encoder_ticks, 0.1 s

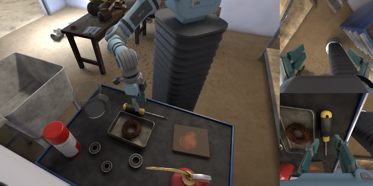R joints 14 57 90 64 -99 -50, 359 -456 68, 8 11 -99, -78 62 0, 44. L joints 105 0 3 0 -107 0, 553 212 316, 0 0 -100, 0 -100 0, 120. Torso joints 493. Camera 753 -587 603, -63 22 -75, 36 93 -3
2203,2701,3075,2776,925,1480,44,3237,2048,2080,2048,826,2048,120,493

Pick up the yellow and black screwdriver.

2185,2676,3065,2748,948,1469,44,3236,2048,2082,2048,825,2048,120,493
